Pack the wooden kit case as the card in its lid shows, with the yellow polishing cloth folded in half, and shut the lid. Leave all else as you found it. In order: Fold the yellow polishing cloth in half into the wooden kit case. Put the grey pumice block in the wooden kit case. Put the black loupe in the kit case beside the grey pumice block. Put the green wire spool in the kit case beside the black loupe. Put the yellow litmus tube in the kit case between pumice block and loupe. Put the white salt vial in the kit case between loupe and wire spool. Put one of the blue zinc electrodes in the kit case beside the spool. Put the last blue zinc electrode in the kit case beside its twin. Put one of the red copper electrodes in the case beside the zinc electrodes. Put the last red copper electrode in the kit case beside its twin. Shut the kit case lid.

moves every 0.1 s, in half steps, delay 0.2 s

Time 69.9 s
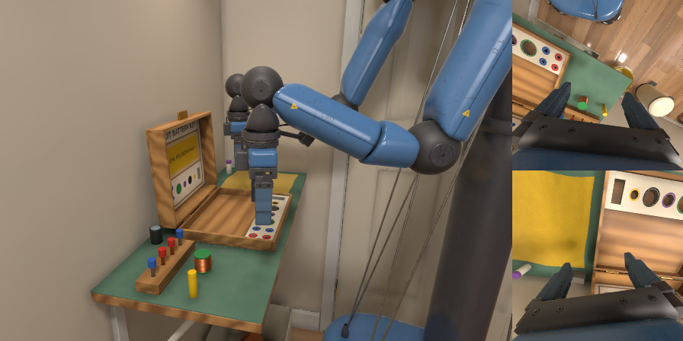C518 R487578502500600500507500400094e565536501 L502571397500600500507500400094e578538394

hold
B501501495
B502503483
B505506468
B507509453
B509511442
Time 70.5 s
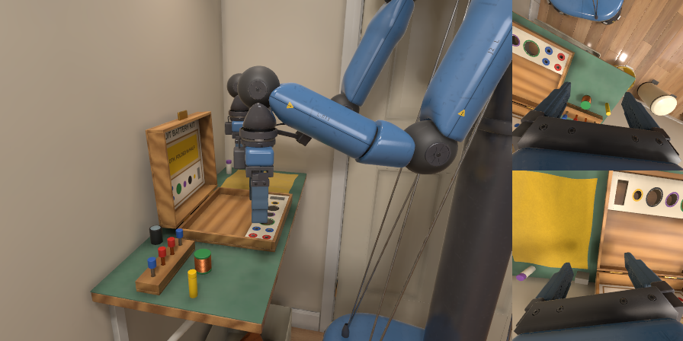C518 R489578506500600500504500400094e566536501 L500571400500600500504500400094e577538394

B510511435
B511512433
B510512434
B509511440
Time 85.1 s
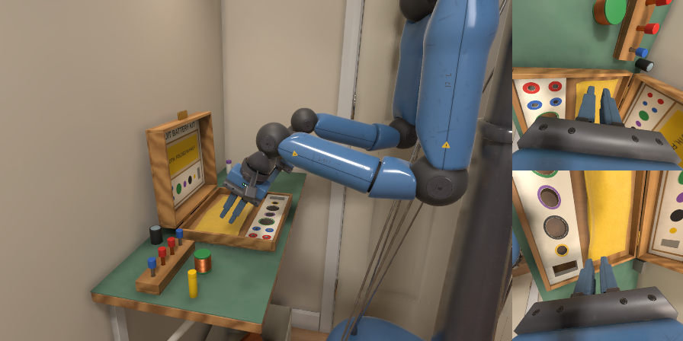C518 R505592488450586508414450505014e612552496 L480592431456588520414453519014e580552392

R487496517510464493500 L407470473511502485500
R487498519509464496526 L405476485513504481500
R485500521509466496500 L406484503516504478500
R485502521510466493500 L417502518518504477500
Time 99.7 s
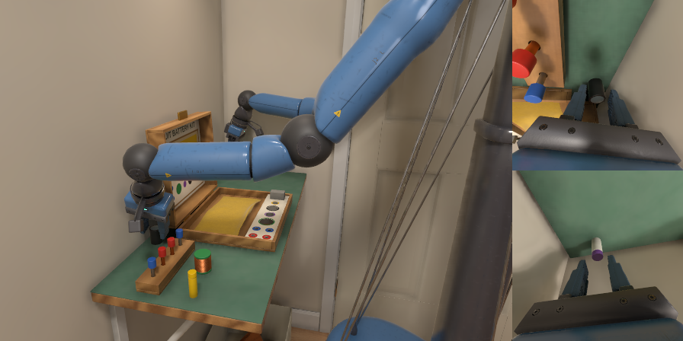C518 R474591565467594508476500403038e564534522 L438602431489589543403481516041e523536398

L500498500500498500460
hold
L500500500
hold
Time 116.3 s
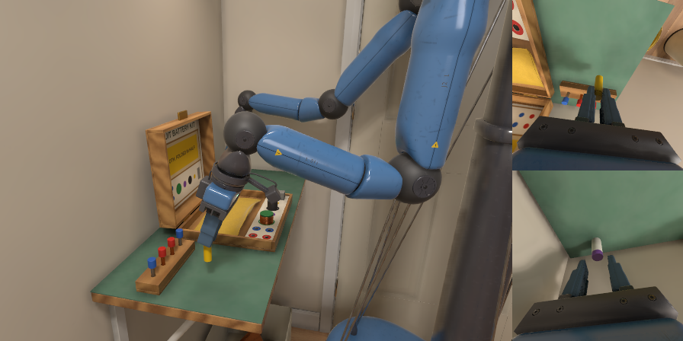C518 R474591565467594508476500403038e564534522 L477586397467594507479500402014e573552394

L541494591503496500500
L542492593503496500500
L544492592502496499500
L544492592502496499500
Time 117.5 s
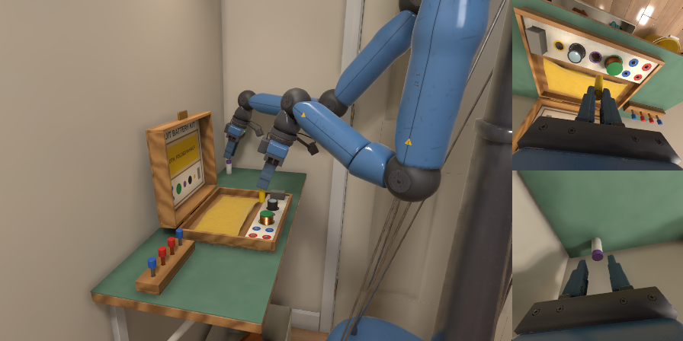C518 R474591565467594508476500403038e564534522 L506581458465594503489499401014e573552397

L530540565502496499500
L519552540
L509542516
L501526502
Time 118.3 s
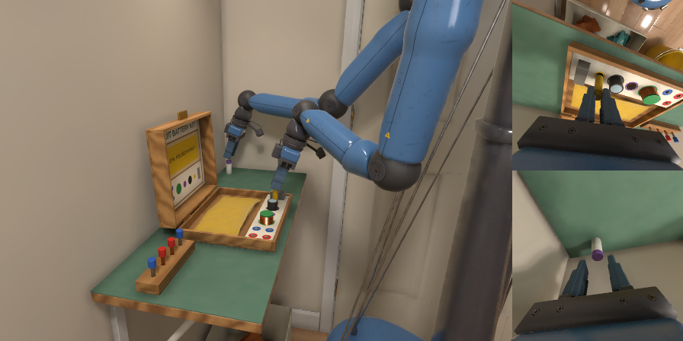C518 R474591565467594508476500403038e564534522 L515591478466594503493500400014e569551406

hold
L502504499
L503512500
L503520500
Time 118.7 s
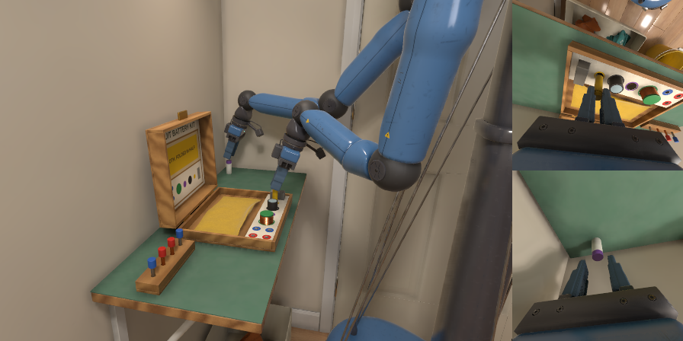C518 R474591565467594508476500403038e564534522 L515591478466594503493500400014e569551407

L500522500
L500516500
L500508500500500500510
L502504499500500500509
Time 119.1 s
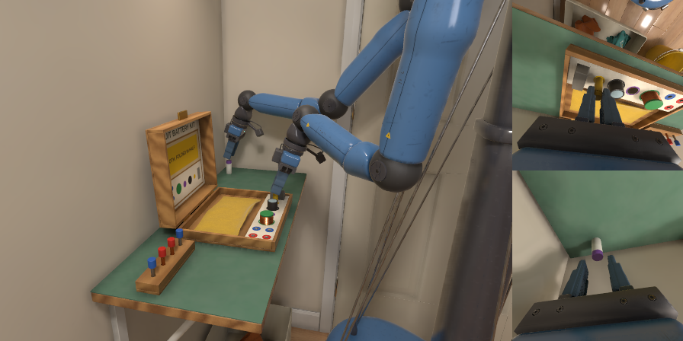C518 R474591565467594508476500403038e564534522 L515595479466594502493500400014e570552406

hold
L500500500
L500496500
L498474497
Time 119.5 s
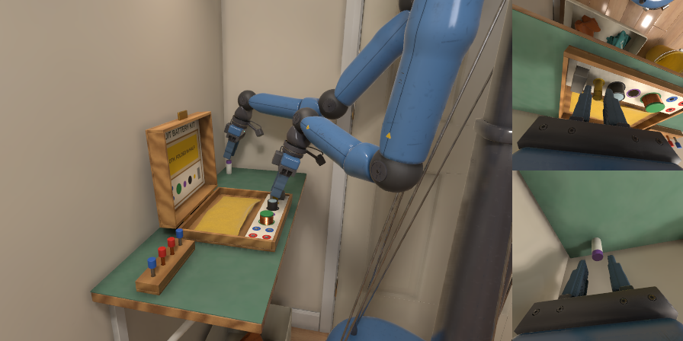C518 R474591565467594508476500403038e564534522 L515596478466594503493500400024e570552406

L492454489499502498509
L469460461499504496500
L448476431499504496500
L439492416499504496500
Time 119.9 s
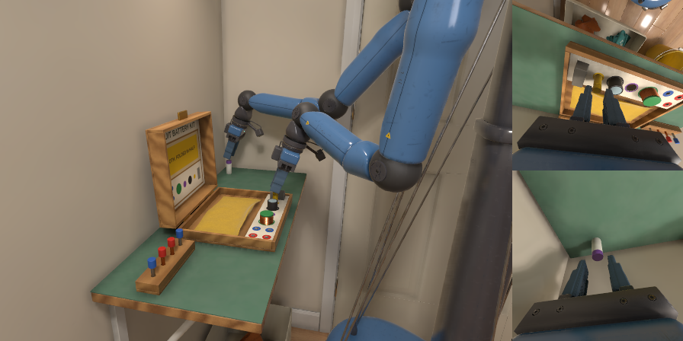C518 R474591565467594508476500403038e564534522 L514591477466594503492500400023e569551406

L435500414500504497500
L435502414499504498500
L436502415498504497500
L436502415498504497500
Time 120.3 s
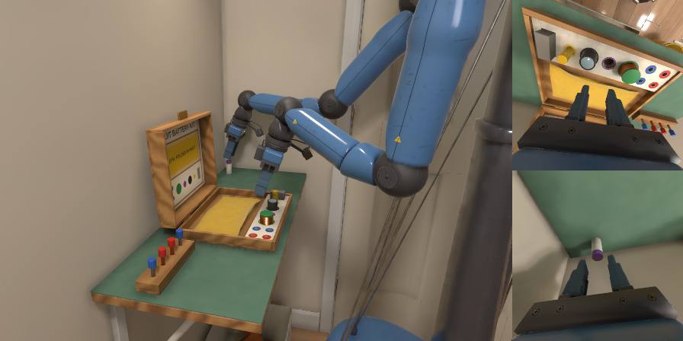C518 R474591565467594508476500403038e564534522 L501588461470595504489501401032e570552400

L436502415498506497500
L436502415498506497500
L435502414498504497500
L435500414498504497500
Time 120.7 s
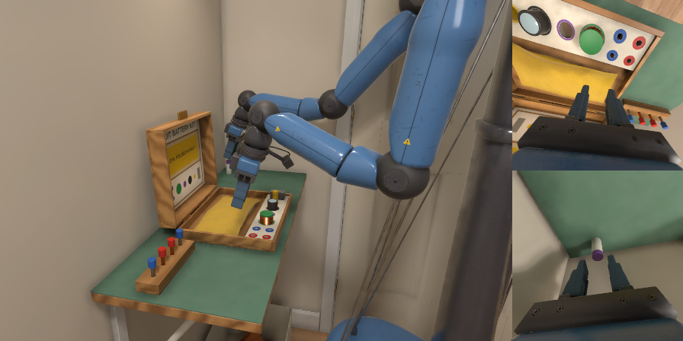C518 R474591565467594508476500403038e564534522 L487588442473596504485500401032e569552398

L436502415498504497500
L436502415500504497500
L436500415500504497500
L436500415498504497500
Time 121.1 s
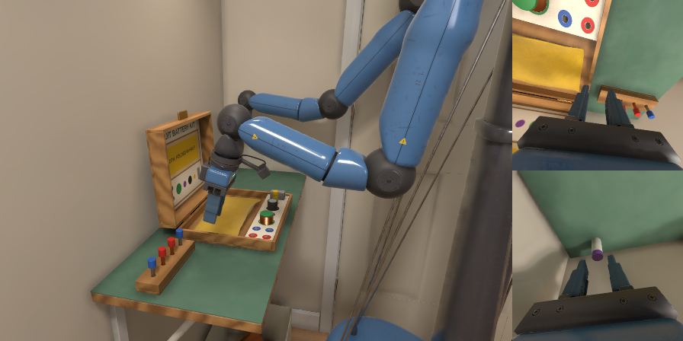C518 R474591565467594508476500403038e564534522 L473589423476597504481500402032e562551398

L436502415498504497500
L438502417498504497500
L444500422498504497500
L458498442
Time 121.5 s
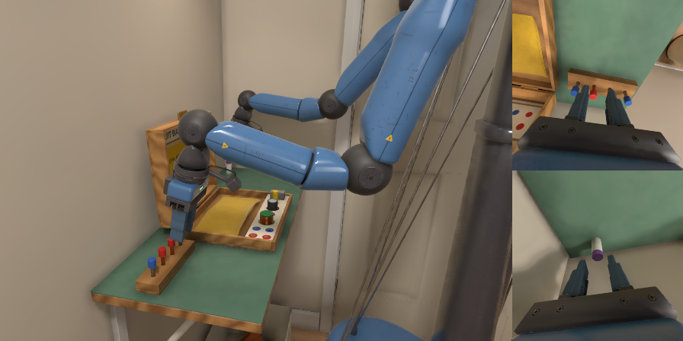C518 R474591565467594508476500403038e564534522 L459589404479598505478500402032e549549396

L474500464499502498500
L489500485
hold
hold
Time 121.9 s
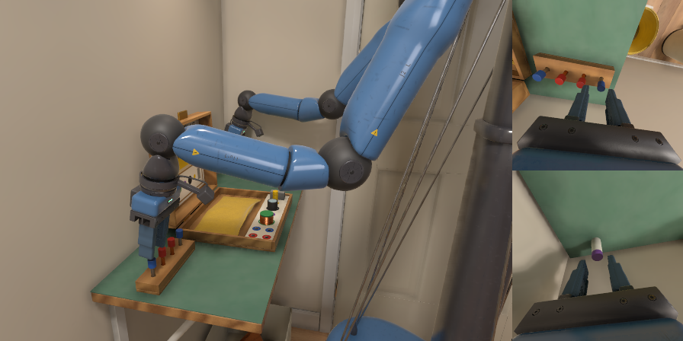C518 R474591565467594508476500403038e564534522 L449590390481598505475500403032e539545392

L500500500
hold
R497508500
R496526498
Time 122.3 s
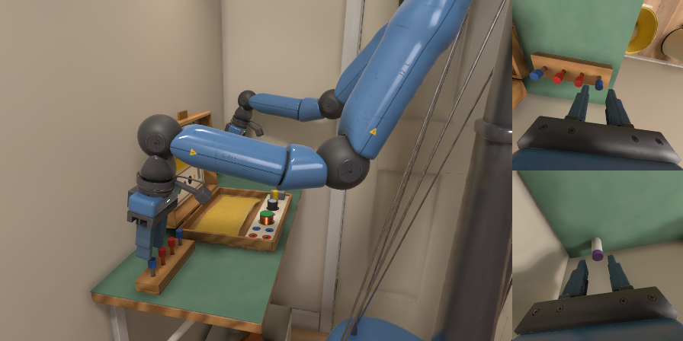C518 R474591565467594508476500403038e564534522 L449590390481598505475500403032e538545392

R496532498
R498524501
R500512500
hold
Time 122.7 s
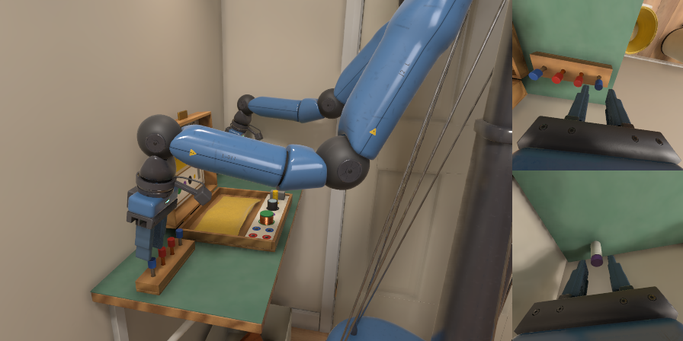C518 R473596565467594508476500403038e563534522 L449590390481598505475500403032e538545392

hold
R500498500500500500462
hold
R501500502
hold
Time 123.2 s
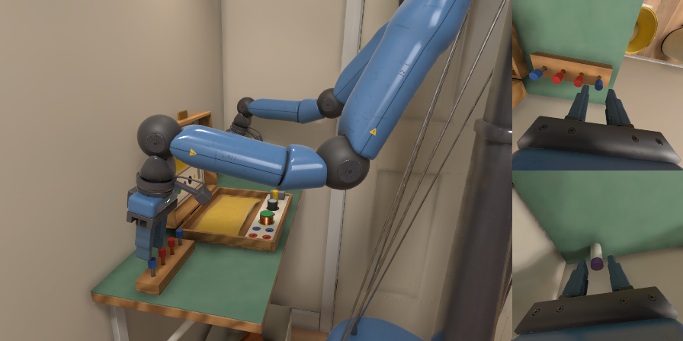C518 R473597565467594508476500403038e563534522 L449590390481598505475500403032e538545392

hold
hold
R502496499
R502474496
R503452488
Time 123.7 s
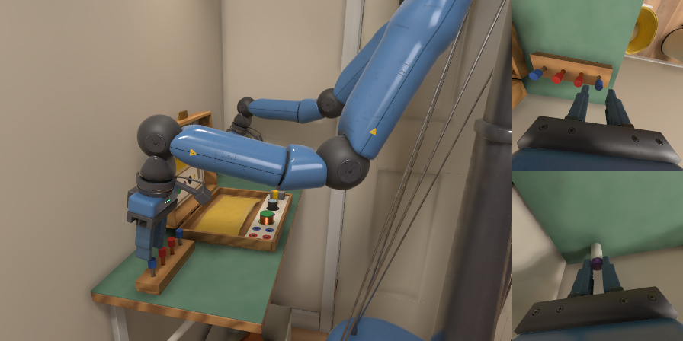C518 R473597565467594508476500403020e563534522 L449590390481598505475500403032e538545392

R514448458
R525456428
R531472409
R535486401
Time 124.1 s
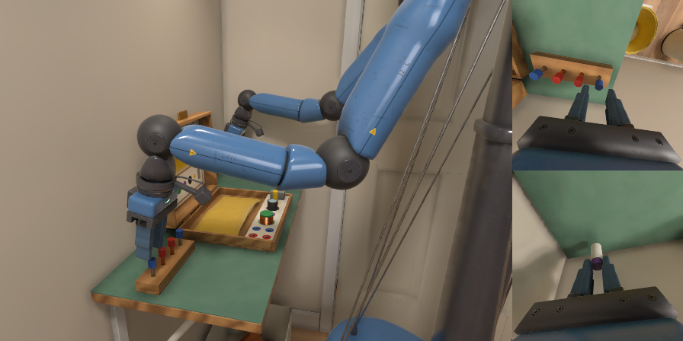C518 R475589561467594508476500403020e565536519 L449590390481598505475500403032e538545392

R535494398
R535496401
R535496401
R535494401
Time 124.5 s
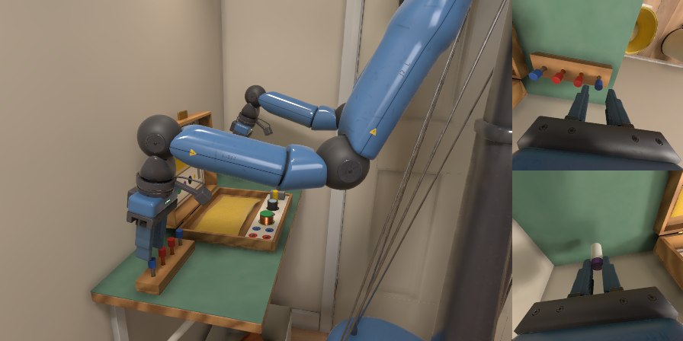C518 R482585540467594509476500403020e576544508 L449590390481598505475500403032e538545392

R534492399
R534494399
R535494401
R533494402
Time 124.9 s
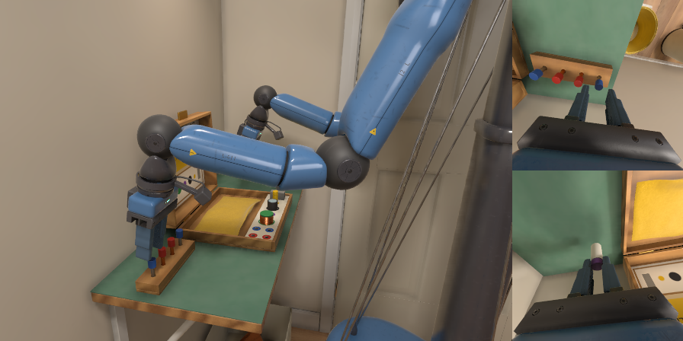C518 R489584518467594509476500403020e585549500 L449590390481598505475500403032e538545392

R533494402
R533494402
R535494401
R535494401
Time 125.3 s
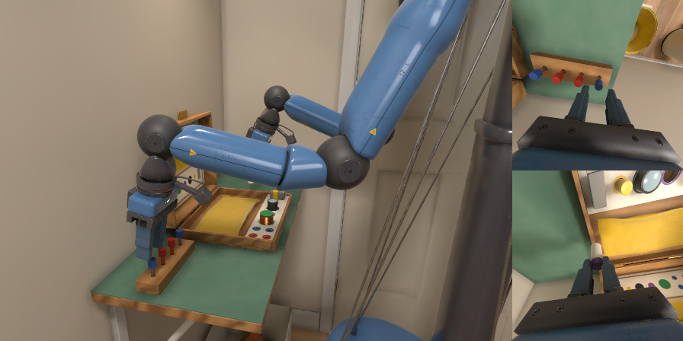C518 R497582496467594509476500403020e593551495 L449590390481598505475500403032e538545392

R535492401
R533498402
R528520416
R524540434
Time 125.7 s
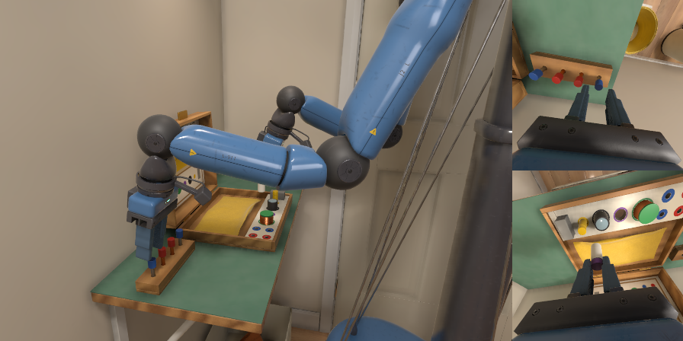C518 R505581474467594509476500403020e597551491 L449590390481598505475500403032e538545392

R515544462
R505536486
R500520500
hold
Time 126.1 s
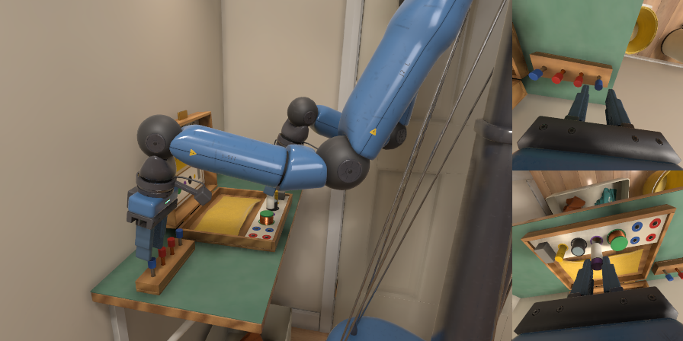C518 R510587459467594509476500403020e599551489 L449590390481598505475500403032e538545392

R500500500
hold
hold
hold
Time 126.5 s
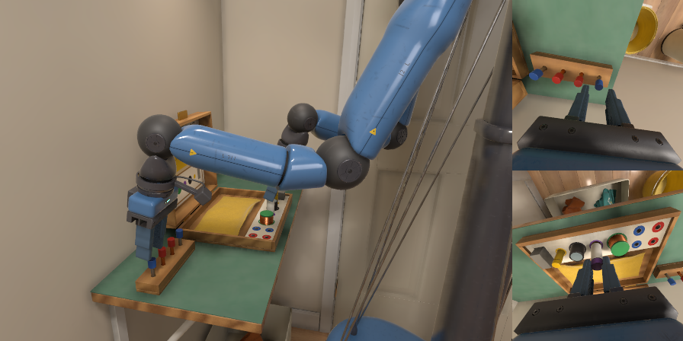C518 R510590459467594508476500403020e599551489 L449590390481598505475500403032e538545392

R498506501
R498514501
R500518500
R500520500
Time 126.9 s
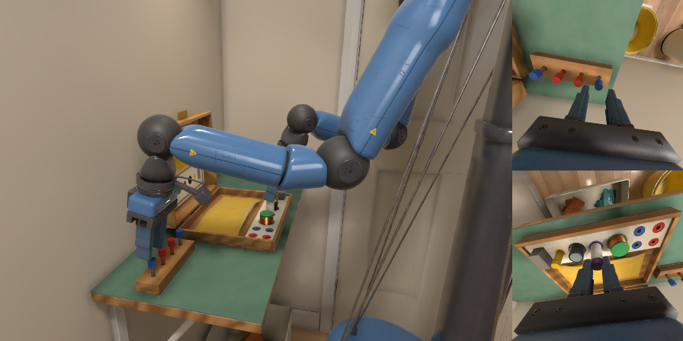C518 R509591459467594508476500403020e599551489 L449590390481598505475500403032e538545392

R500516500
R500510500500500500510
R500504500500500500509
hold
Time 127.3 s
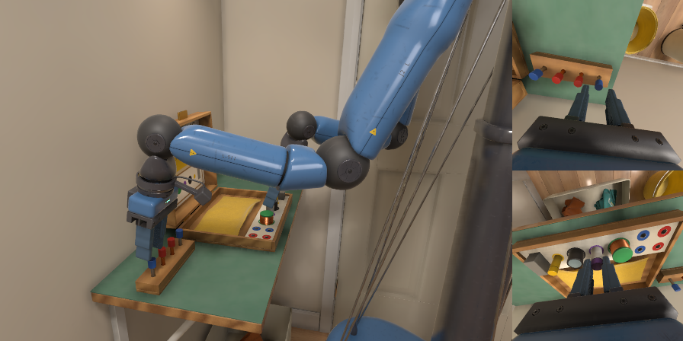C518 R509595459467594508476500403020e599551490 L449590390481598505475500403032e538545392

hold
hold
hold
R501496502
R501476504
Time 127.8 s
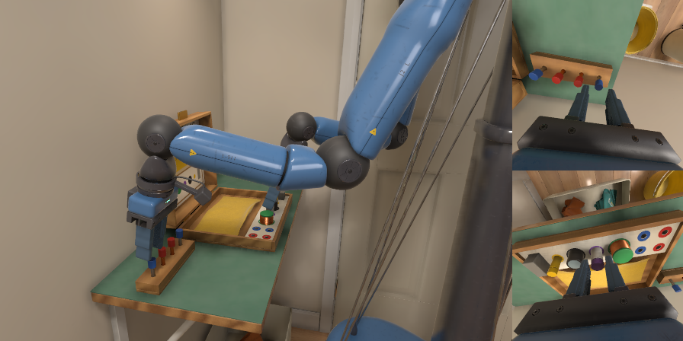C518 R509596459467594508476500403029e599551490 L449590390481598505475500403032e538545392

R501458512500500500540
R502460543500500500540
R503472576500500500540
R506484594500500500540
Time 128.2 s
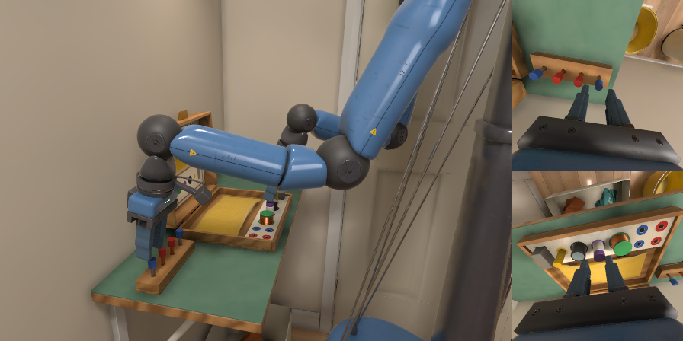C518 R509589461467594508476500403029e599551490 L449590390481598505475500403032e538545392

R507492599500500500540 L501498502
R507496599501500502540
R506496597503500500536
R506496597
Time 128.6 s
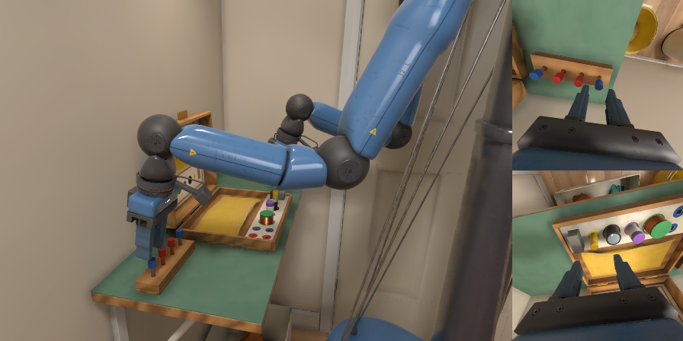C518 R511586482467594508476499403065e605552494 L449590390481598505475500403032e538545392

R506494597
R507494599
R507496599
R507496599
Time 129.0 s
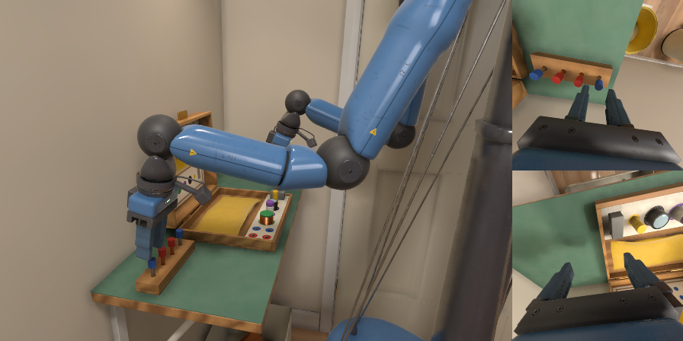C518 R512585504467594508476500403093e608552496 L449590390481598505475500403032e538545392

R506494597
R505494593
R505494585
R504496564500502500500
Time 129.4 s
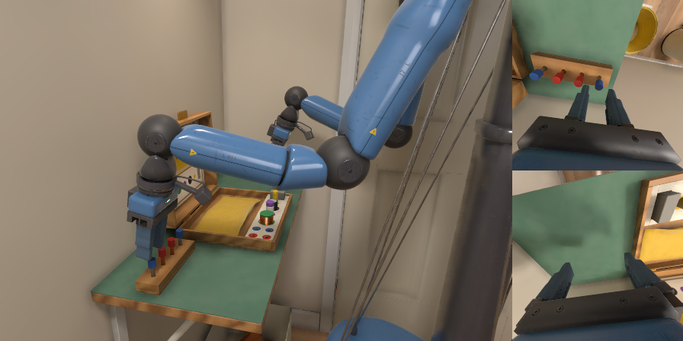C518 R513584525467594508476500403093e606552497 L449590390481598505475500403032e538545392

R501498539
R502498516
hold
hold
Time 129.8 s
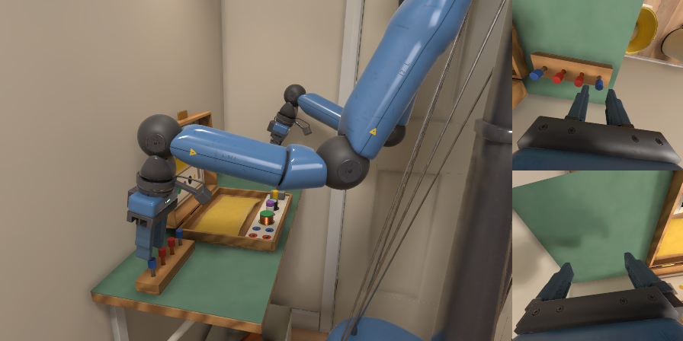C518 R514584538467594508476500403093e603552500 L449590390481598505475500403032e538545392

hold
R500500500 L502522499
L503542498
L503538498
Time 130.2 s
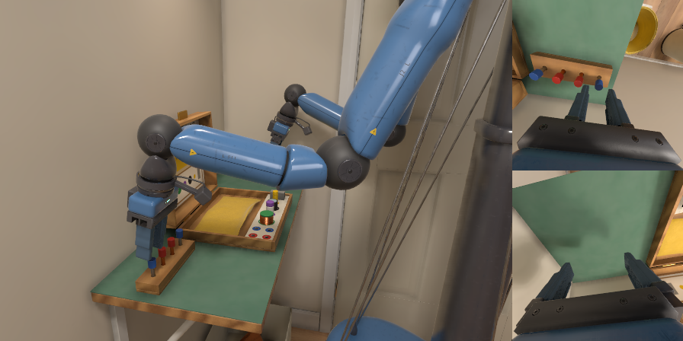C518 R514584538467594508475500403093e603552500 L449590390481598505475500403032e538545392

L502522499
hold
hold
L500498500500498503468
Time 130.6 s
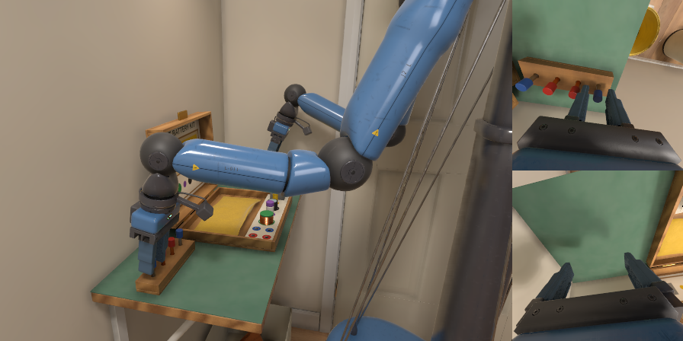C518 R514584538467594509475500403093e603552500 L449598390482598505475500403032e540545392

hold
L500500500500500500500
hold
hold
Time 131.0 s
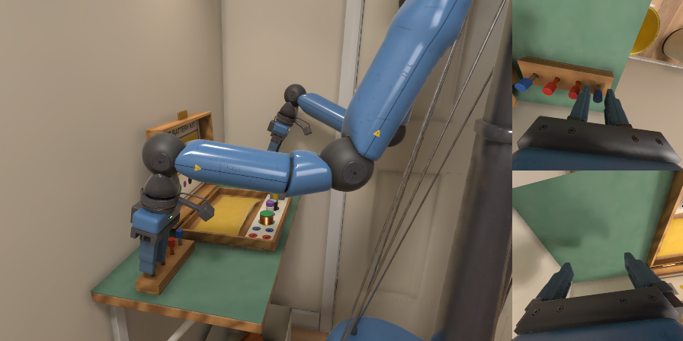C518 R514584538467594508475500403093e603552500 L449597390480598505476500403021e540546392

hold
L500496500
L501472502
L506450505
L531448529500504500500
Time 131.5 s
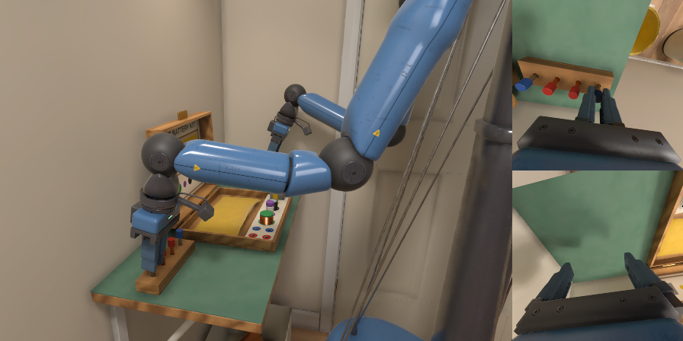C518 R514584538467594508475500403093e603552500 L449597390481598505476500403014e540545392

L559462554500508500500
L575478569500508500500
L579490576502508499500
L581498578502508499500
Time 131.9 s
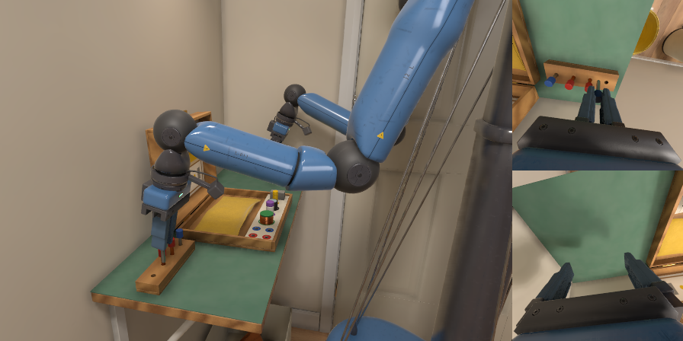C518 R514584538467594509475500403093e603552500 L456587396480598505473500404014e545547394

L581500578502506499500
L579498576502506499500
L581498575499508498500
L582498576499508498500
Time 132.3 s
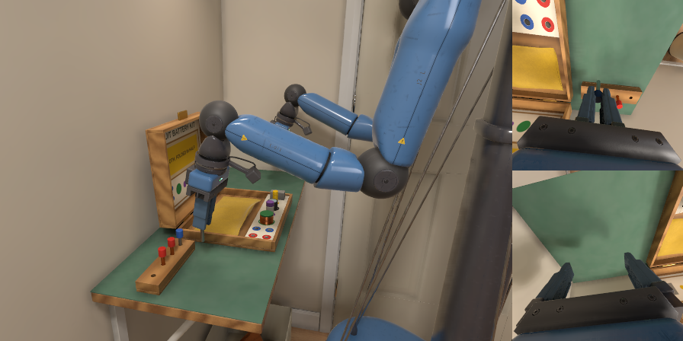C518 R514584538467594509475500403093e603552500 L473586413481598506468500405014e560551397

L581498578502508499500
L574508572502508499500
L566520564502508499500
L541528540
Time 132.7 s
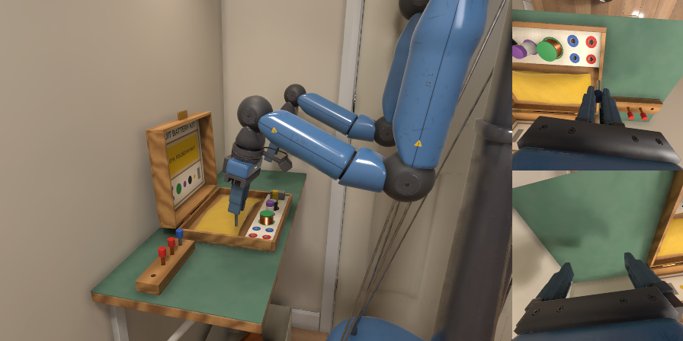C518 R514584538467594509475500403093e603552500 L491585429481598507463499407014e572552396

L516532516
L504522505
hold
hold
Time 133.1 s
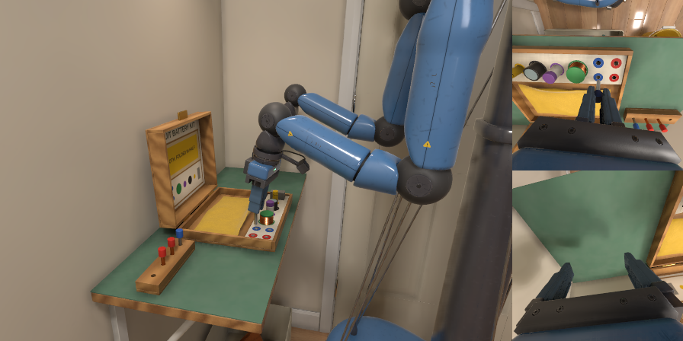C518 R514584538467594508475500403093e603552500 L500591438482598508460500408014e577552393

hold
L502502499500502500500
L503506498
L502514499
L500518500
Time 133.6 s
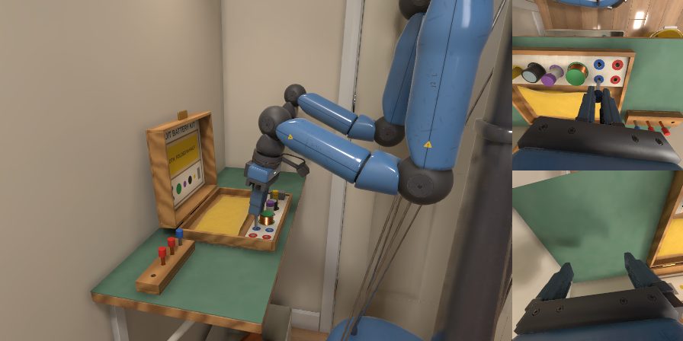C518 R514584538467594508475500403093e603552500 L500592438482598508459500409014e577552393

L500518500
L500514500
L500508500
L500504500500500500510
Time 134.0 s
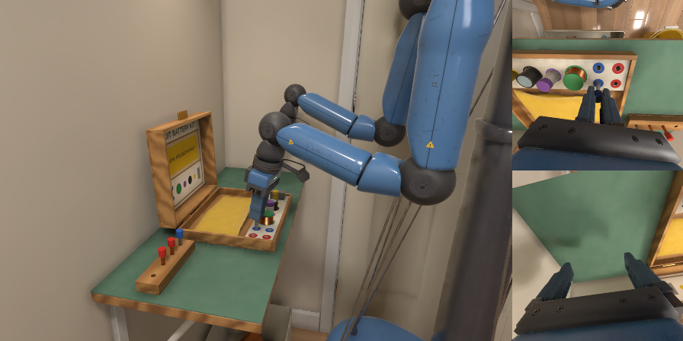C518 R514584538467594509475500403093e603552500 L501595438482598508459500409014e578552392

L500502500500500500509
hold
hold
L500496500
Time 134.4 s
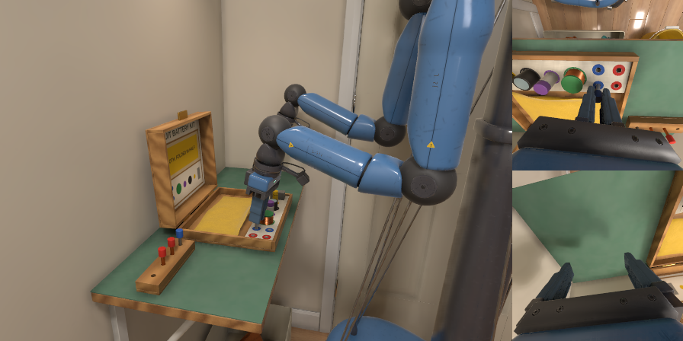C518 R514584538467594508475500403093e603552500 L501597438482598508459500409014e578552392

L499476498
L490454497501498502509
L460456482502494506500
L428472468501490509500
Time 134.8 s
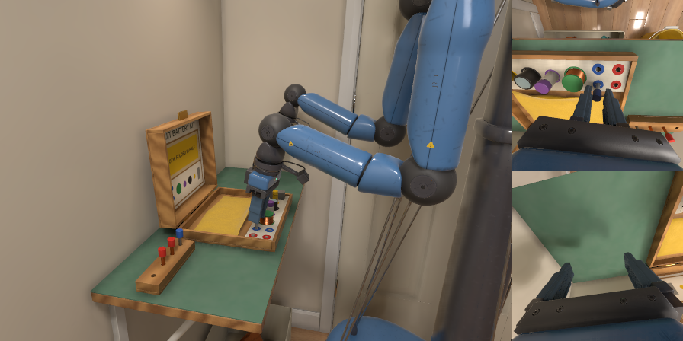C518 R514584538467594508475500403093e603552500 L501595438482598508459500409023e578552392

L409488462503490508500
L404500459503490508500
L402504457501490509500
L405502457501490509500
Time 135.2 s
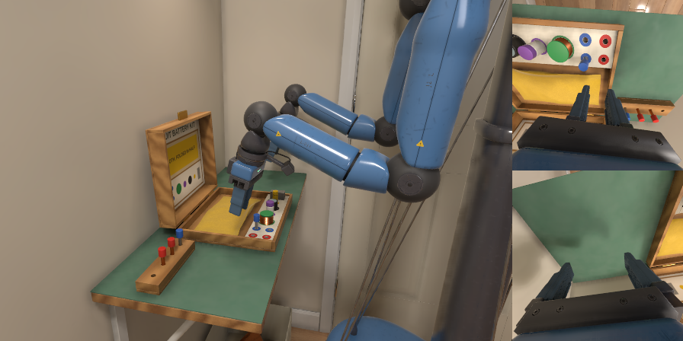C518 R514584538467594508475500403093e603552500 L487588433477597509464500407032e571552396

L409502459503490510500
L414502463501490509500
L436500472502492506500
L460500482501496504500
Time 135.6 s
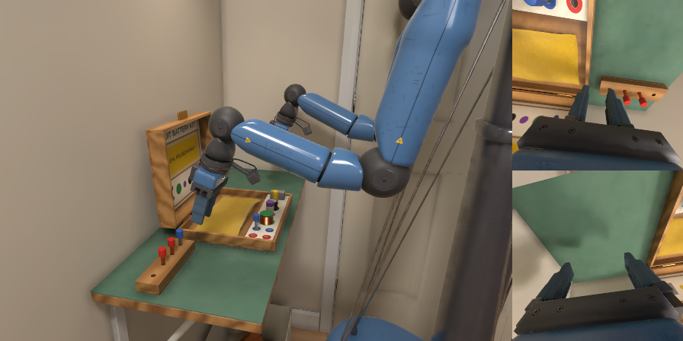C518 R514584538467594508475500403093e603552500 L466589423470595509472500404032e559551398

L484500492500498503500
L496498498
hold
hold
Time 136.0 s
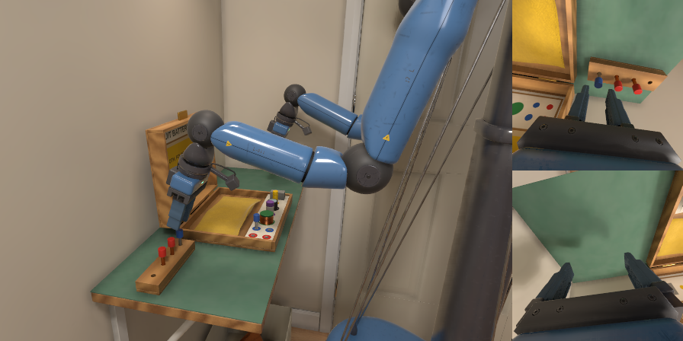C518 R514584538467594509475500403093e603552500 L456589419467594508475500403032e552549399

hold
L503524500
L504546502
L503540500
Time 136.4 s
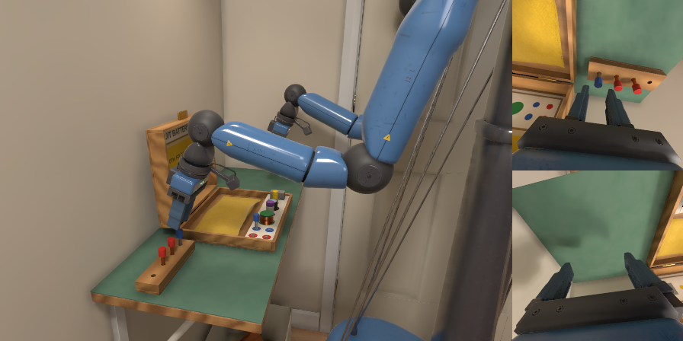C518 R514584538467594508475500403093e603552500 L456589419467594508476500403032e552549399

L500520500
L500508500
hold
hold
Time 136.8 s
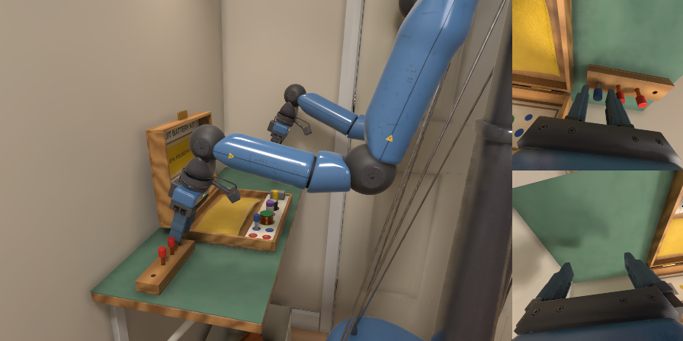C518 R514584538467594509475500403093e603552500 L456597419467594508476500403032e554550398

L502498499500500500468
hold
hold
hold
